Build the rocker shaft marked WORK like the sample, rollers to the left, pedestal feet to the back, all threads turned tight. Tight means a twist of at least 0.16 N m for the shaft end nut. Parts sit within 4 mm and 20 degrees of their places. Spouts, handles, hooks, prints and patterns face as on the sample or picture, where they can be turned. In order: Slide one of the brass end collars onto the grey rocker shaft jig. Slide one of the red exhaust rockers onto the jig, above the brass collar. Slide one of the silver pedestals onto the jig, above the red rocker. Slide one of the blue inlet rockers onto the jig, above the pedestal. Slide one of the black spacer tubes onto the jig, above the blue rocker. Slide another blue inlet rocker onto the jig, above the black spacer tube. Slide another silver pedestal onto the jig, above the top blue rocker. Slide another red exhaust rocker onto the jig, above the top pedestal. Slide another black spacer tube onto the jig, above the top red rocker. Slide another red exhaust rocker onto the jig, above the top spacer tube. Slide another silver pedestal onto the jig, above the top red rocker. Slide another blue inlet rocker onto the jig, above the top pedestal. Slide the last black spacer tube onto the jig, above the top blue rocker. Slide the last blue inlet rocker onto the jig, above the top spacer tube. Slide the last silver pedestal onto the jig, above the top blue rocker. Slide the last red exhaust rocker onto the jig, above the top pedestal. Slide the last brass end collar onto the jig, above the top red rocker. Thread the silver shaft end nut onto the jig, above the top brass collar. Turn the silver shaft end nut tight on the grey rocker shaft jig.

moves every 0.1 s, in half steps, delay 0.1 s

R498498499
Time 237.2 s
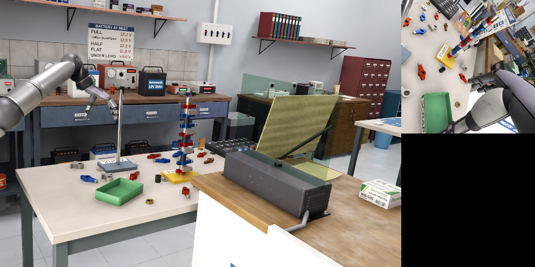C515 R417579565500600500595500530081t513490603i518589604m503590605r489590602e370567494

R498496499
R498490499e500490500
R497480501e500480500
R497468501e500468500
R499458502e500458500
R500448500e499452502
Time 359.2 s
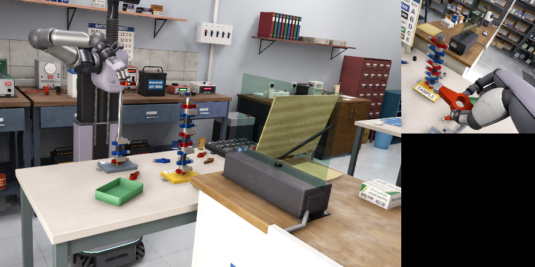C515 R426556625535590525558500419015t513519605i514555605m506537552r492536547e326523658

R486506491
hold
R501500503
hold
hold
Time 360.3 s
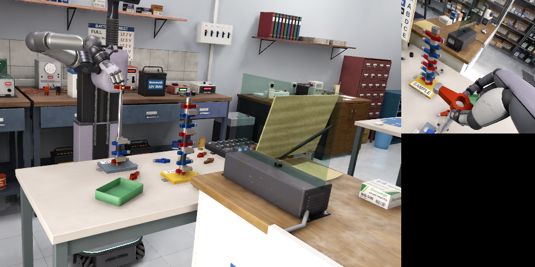C515 R423560622535590525558500418015t513519605i514555605m506537552r492536547e324526658

R501532503
R501538503
R501552503500498500500
R501570503
R501596503500494500500
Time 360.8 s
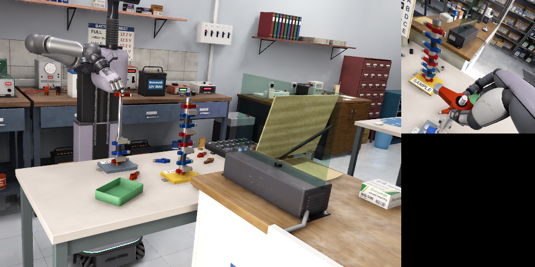C515 R423568622535590525558500419015t513519605i513555605m506537552r492536547e323529657

R501612503500494500500
R501622503500492500500
R501622503500494500500
R501610503500494500500
R501592503
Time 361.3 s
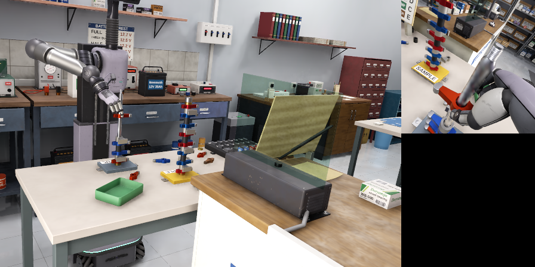C515 R423592622534590527562500421015t513519605i513555605m506537552r492536547e325534654

R501570503500496500500
R501554503
R501540503
R501530503
R501518503t502514496
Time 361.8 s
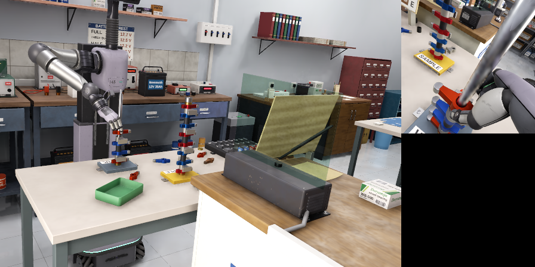C515 R423608622533590528564500423015t513519605i513555605m506537552r492536547e329538652

hold
hold
hold
Rt501511498i501489497
R501496503t500504499i500496499
R501494503t500499500i500501500
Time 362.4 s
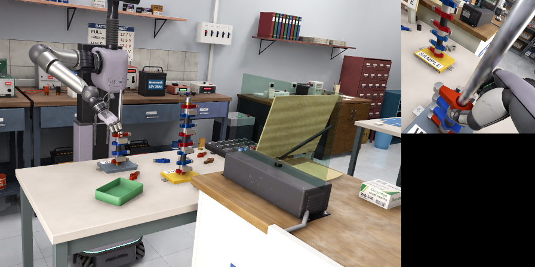C515 R423611622533590528564500423015t513519604i513555605m506537552r492536547e330539651

R501490503t500498500i500502500
R501478503t500497500i501503500
R497466501t500496500i500504500
R480460491t500489500i500513500m500499504r500499504
R456456480t500491500i500513500m500500506
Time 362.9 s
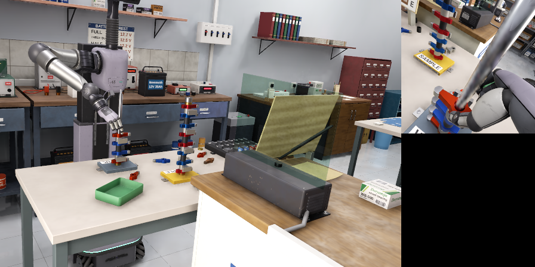C515 R423607622533590528564500423021t513515604i513559606m506537552r492536547e329538652

R435444474498502499500t500494500i500510500m500501506r500500505
R426428482500504500500m500500505r500499505
R438408501500504500500i499501500m499500504
R459392519500506500500m499499504r500499503
R478382531499506502500r500499502
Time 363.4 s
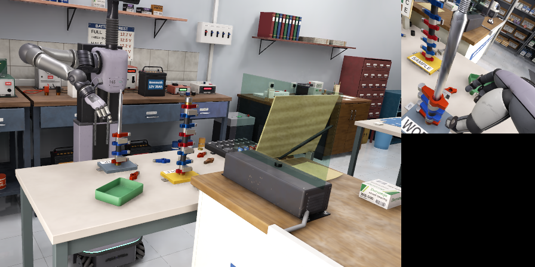C515 R409592618534590527562500422034t513507604i513571606m505537560r492534554e316539659

R488380534499506502500
R492382533499506502500
R495386532500506500500
R496396528500506500500
R498410525
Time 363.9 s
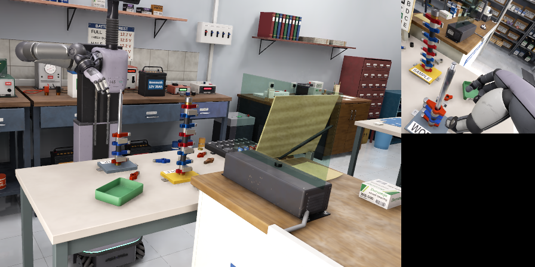C515 R407567625535591524558500419034t513507604i512571606m505537562r492533555e310538664

R498428518
R499442515500502500500
R501462509
hold
R501494503
